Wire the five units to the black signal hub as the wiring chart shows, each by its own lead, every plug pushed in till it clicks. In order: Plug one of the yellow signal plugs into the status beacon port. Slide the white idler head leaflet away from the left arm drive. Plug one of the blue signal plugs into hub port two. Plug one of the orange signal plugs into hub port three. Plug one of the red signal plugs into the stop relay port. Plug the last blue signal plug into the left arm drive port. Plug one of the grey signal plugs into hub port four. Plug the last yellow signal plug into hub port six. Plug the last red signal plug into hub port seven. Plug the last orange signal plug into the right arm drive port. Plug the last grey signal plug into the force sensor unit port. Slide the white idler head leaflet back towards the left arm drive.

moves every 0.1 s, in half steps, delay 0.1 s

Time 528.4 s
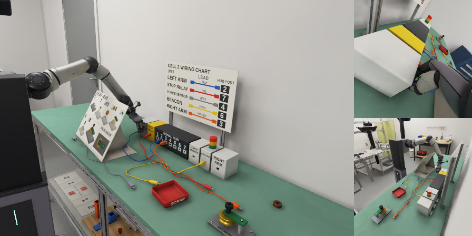C519 R453637583520597513559499419011t507529603i514552606m503554605r489551602e388540567

hold
R503500506
hold
R503500506
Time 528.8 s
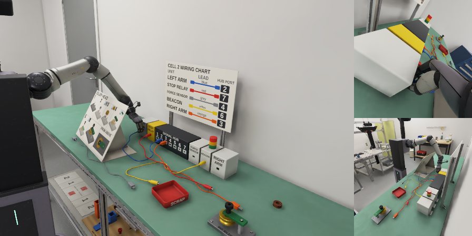C519 R453637583519597512559498419011t508528603i515551605m503553605r490551602e388540567

R498500502
R496500499
R493500497
R491498496
hold
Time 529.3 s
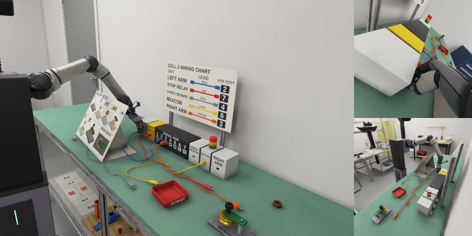C519 R452637583520597513559499419012t509528604i515551605m503553605r490551601e387539568

Rt504523490i502483494m500494497r500499500
hold
hold
hold
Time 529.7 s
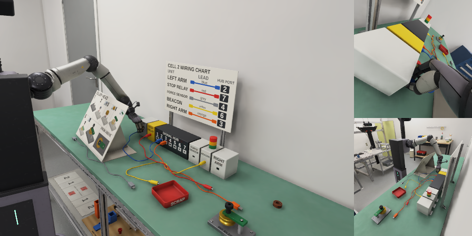C519 R452637583520597513559499419012t510528604i518551606m504554605r490551602e387539568

Rt501516494i499489496m500496498
Rt500504499i499497499m500499500r500499500
Rt500499500i500501500m500501500r500501500
Rt500498500i500502500m500502500r500503500
Rt500497500i500503500m500503500r500504500
Rt499496500i500504500m500504500r500504500
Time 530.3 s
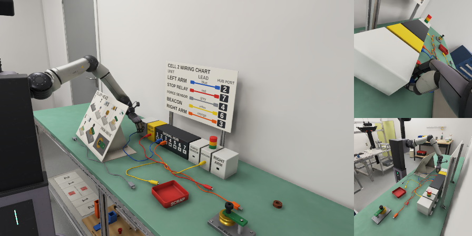C519 R452637582520597513559499419016t511526604i518554606m504556605r490552602e387539568

Rm500503500r500503500
Rt501497500i500503499m500499500r500502500
R498496498t502497500i499503499m500501500r500503500
R498488498m500501500r500503500
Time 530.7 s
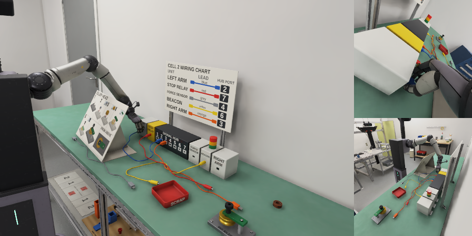C519 R451637583520597513559499419023t510523604i518557606m503558605r490556602e387539568

R498474498i500501500m500501500
R495456497
R493440497
R487426505502496500500e479444486
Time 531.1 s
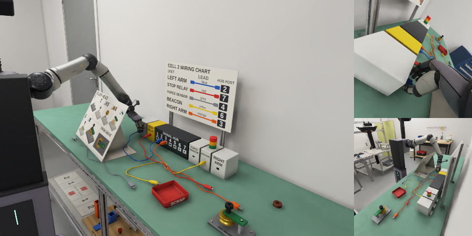C519 R451632582520597513559499419026t512521604i518559605m503559605r490559602e384534567

R478416514502492498500e472438483
R466412527503488495500
R454408539505484495500
R446406549507480493500
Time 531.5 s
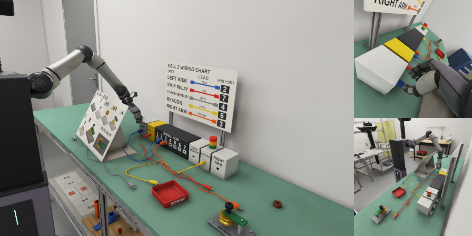C519 R447618586520597516563499423026t512521604i518559605m503559605r490559602e377522565

R441406554507478493500
R439406556507476493500e440442475
R438406559507476493500e445446470
R440404558508476490500e445450468
